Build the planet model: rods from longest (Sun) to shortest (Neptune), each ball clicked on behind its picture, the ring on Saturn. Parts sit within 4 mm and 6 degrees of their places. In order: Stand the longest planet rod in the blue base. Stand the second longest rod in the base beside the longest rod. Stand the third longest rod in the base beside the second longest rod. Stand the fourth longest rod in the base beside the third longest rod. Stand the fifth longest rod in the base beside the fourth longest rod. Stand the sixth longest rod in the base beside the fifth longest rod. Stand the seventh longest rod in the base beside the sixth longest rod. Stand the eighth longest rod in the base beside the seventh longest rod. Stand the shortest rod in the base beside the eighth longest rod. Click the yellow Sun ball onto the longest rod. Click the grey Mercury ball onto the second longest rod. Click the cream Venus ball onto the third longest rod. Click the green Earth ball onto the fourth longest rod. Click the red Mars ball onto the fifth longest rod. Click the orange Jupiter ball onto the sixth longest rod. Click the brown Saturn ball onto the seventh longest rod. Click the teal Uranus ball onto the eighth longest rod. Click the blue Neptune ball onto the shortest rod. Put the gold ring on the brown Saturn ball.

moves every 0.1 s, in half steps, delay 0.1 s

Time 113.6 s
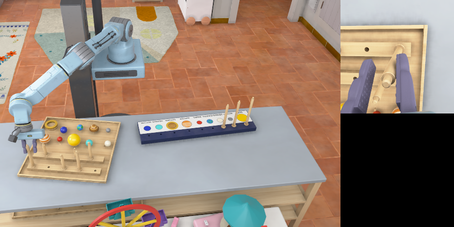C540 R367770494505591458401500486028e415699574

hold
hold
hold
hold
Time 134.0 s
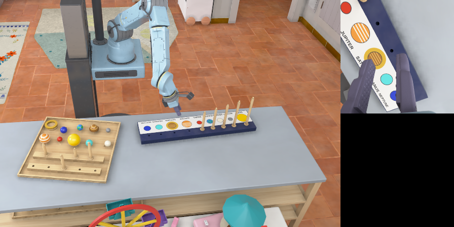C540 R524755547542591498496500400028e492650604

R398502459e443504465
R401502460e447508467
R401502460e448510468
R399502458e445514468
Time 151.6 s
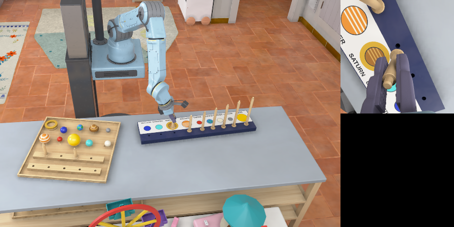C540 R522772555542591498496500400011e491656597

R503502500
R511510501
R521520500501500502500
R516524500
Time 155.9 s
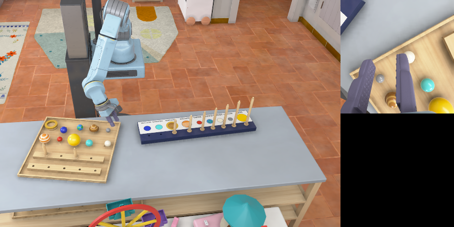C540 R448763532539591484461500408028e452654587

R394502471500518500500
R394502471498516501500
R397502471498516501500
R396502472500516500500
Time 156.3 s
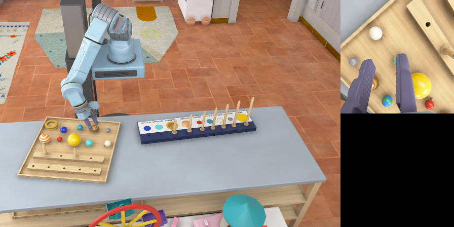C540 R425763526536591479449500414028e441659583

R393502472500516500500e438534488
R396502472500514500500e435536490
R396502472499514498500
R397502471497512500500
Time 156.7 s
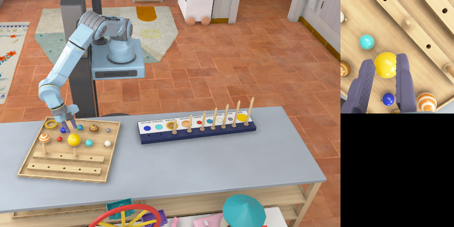C540 R401764519534591475440501420028e427668580

R396502472498512501500
R403506471500510500500
R412512473500508500500
R437524480498506501500
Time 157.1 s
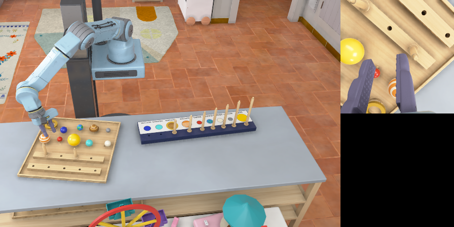C540 R382765513532591473434501425028e417677579

R464532486
R485522492500502500500
hold
R500498500
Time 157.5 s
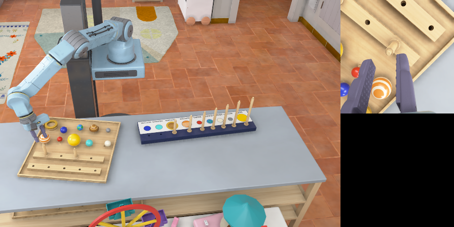C540 R375769511531591472432500426028e409687578

hold
R502504499
R507520496
R513536494
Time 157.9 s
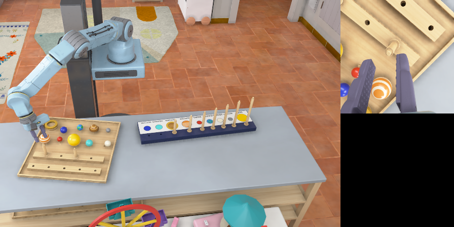C540 R375771511531591472432500426028e410688578

R513550494
R509552495
R506546498
R503534500
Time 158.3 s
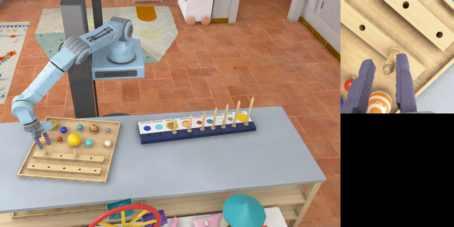C540 R377781509531591472432500426028e410694576

R504524505
R505514506
R505506503
hold
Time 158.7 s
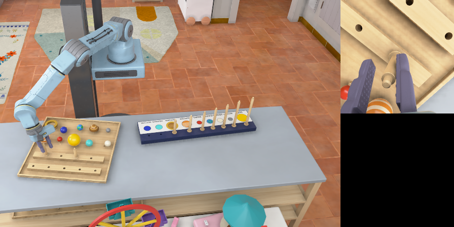C540 R378785510531591472432500426028e410696576

R500500500
R500500500500500500472
hold
hold
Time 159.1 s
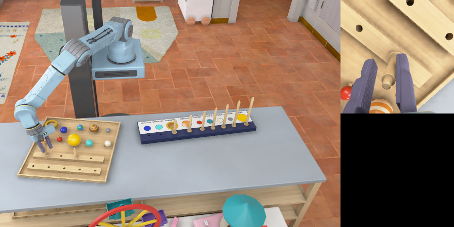C540 R378785510531591472432500426021e410696576

hold
hold
hold
hold
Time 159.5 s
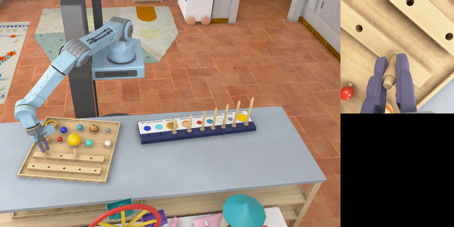C540 R378785510531591472432500426011e410697576

hold
R500482500
R501462502
R517444507500498500500
R536438511500494500500
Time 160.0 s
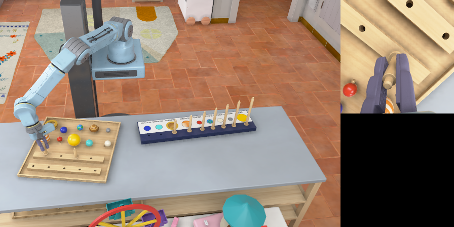C540 R378781510531591472432500426011e411693576

R564448518500492500500
R586466528500490500500
R599482530500488500500
R600492532502486499500
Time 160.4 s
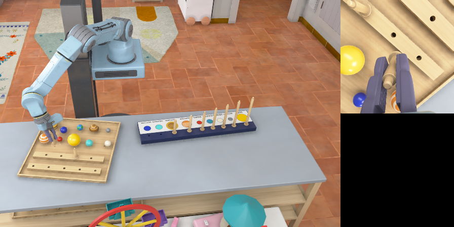C540 R391770515532591473437499423011e420677578

R600498532502484499500
R601500531500484500500
R601502531500482500500
R601502533503482500500
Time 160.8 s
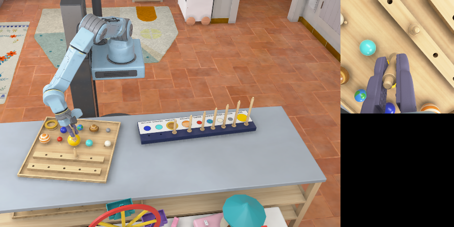C540 R413769522535591477446499416011e432667580

R600502532502482499500
R600502532500480500500
R600502532500480500500
R603500532500480500500
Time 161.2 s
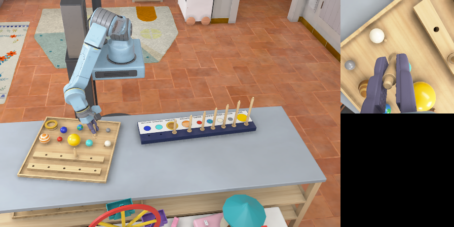C540 R438770530539591483460500408011e446660583

R603500532500480500500
R600502532500482500500
R600502532502482499500e546486513
R601502531502482499500e546488513
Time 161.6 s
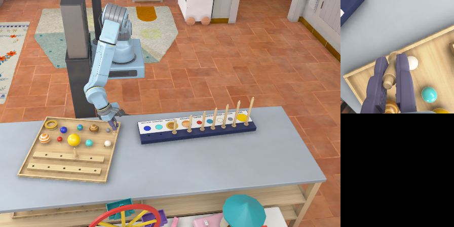C540 R460770537541591489474500403011e457656586

R599500530500484500500e549490516
R603500532500484500500e553492518
R601502533500484500500
R599504530500486500500
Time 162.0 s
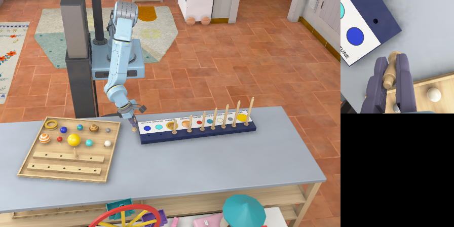C540 R483770544542591494486500401011e469654590

R595508529500488500500
R585514527500490500500
R564524518
R542528511500496500500
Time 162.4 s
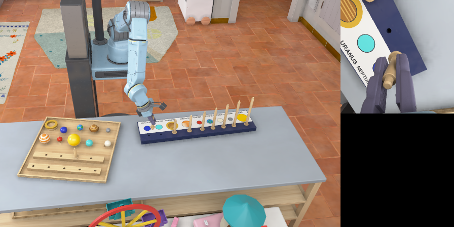C540 R502773551542591498495500400011e479656592

R520518504
R506504500
hold
R500500500
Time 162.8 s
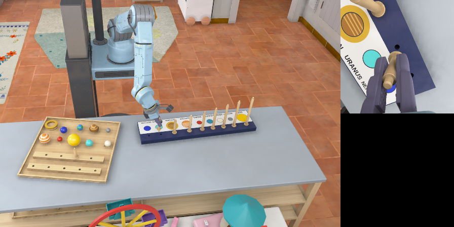C540 R506776552542591498496500400011e481658591

R500502500
R510510499
R519520497501500502500
R514522498
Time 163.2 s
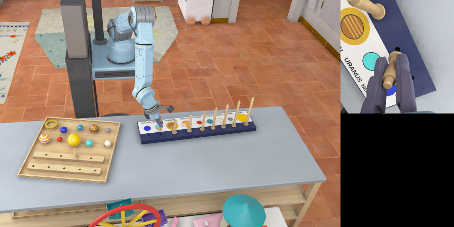C540 R508778551542591499496500400011e483660590

R504520502
R500518500
R500518500
R500516500
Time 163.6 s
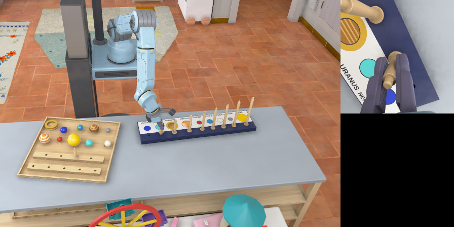C540 R509782551542591499496500400011e483663589

R500514500
R500516500
R500518500
R500520500
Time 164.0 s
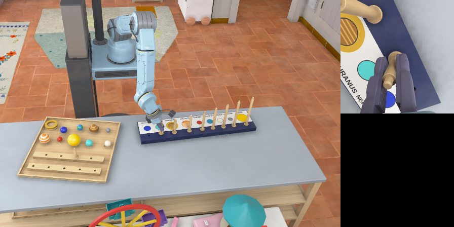C540 R508783551542591499496501400011e483664588

R501518502
R501510502
R500502500
hold
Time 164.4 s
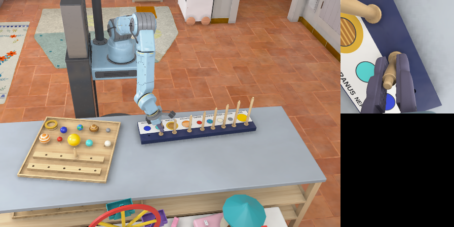C540 R509785551542591499496500400011e483665587

hold
R500502500500500500511
hold
hold
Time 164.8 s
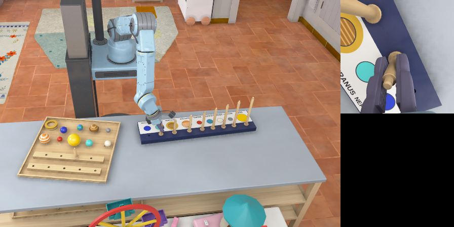C540 R508785551542591499496501400018e483665587

hold
hold
hold
R500482497
R500460494
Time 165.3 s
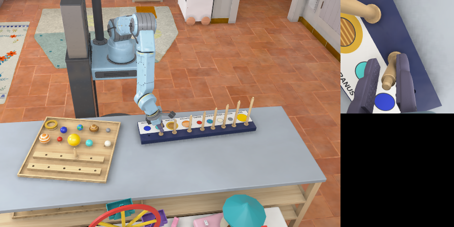C540 R508785551542591499496501400022e483665587

R499436496
R492424497500500500506
R461430483500502500500
R427454468e455472500
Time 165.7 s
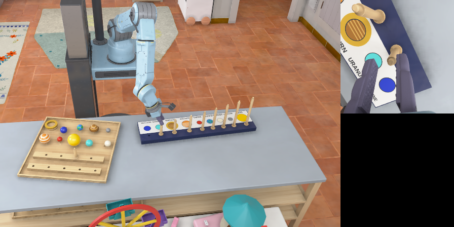C540 R505769549542591498495500400028e482654594

R406478460500502500500e442492482
R402494458
R402502458500502500500
R402504458
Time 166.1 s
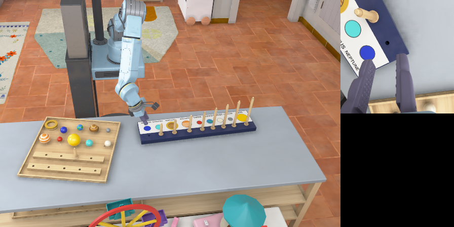C540 R484766540542591498494500400028e469654589

R401502460500504500500
R402502458
R402502458500502500500
R399504458500504500500
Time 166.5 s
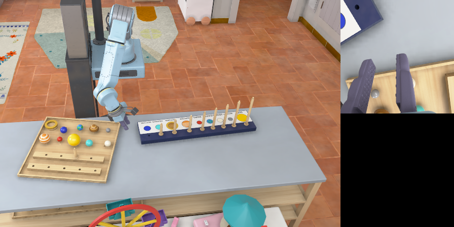C540 R465766532542591497492501400028e460658585

R399502458
R401502460498502501500
R399504458498504501500
R399504458
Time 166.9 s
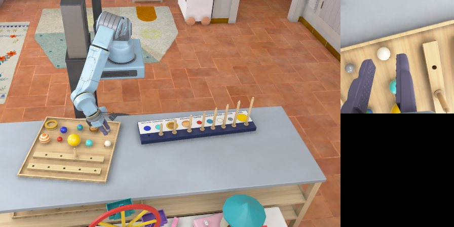C540 R441767521542591496489500401028e445666579

R399504458500502500500
R401502460500502500500
R408506461
R417514464500502500500
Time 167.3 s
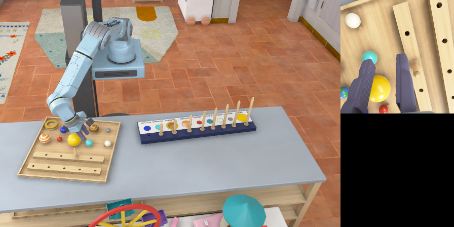C540 R419768512542591495488500401028e431678575

R441526472
R466532482
R485522492
hold
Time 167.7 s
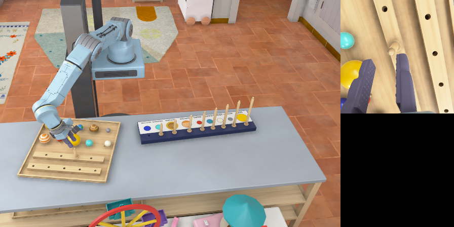C540 R410773508542591495487501401028e425688573

hold
hold
R513534499
R521564500
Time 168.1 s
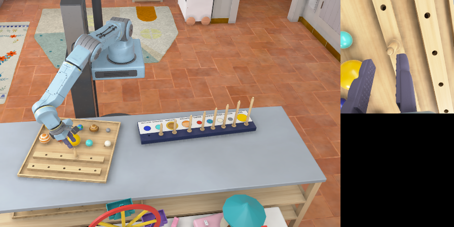C540 R411775508542591495487500401028e425690573

R518572500
R507554502
R501536504
R501520507
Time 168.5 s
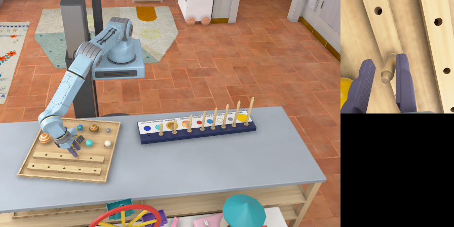C540 R414787508542591495487501401028e425696571

R501506507
hold
hold
R500500500500500500472
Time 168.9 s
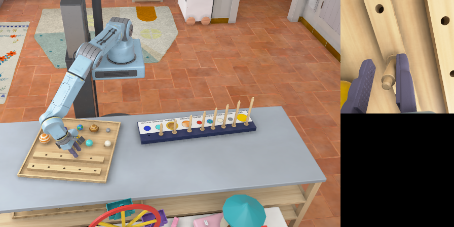C540 R414789509542591495487500401028e425697571

hold
hold
hold
hold
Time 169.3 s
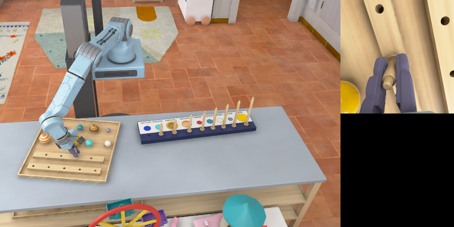C540 R414789509542591495487500401011e425697571

hold
hold
hold
R500482500
R501464502
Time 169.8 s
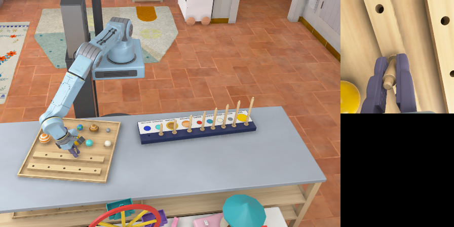C540 R414789509542591495487501401011e425696571

R519448510
R540446518
R565460531500498500500
R581480541
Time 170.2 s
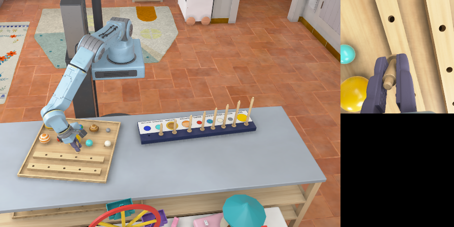C540 R420778512542591495487500401011e432682573

R591490545500498500500e551438516
R595494547500496500500
R592498547
R593498546502496499500
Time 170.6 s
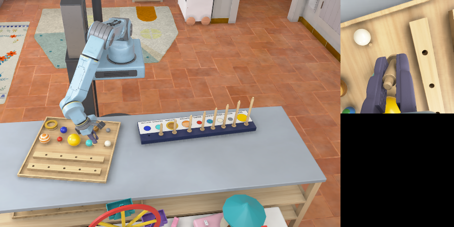C540 R439776522542591495489500401011e444670577

R591496545500496500500
R591496545500496500500
R595498547
R591498545500496500500
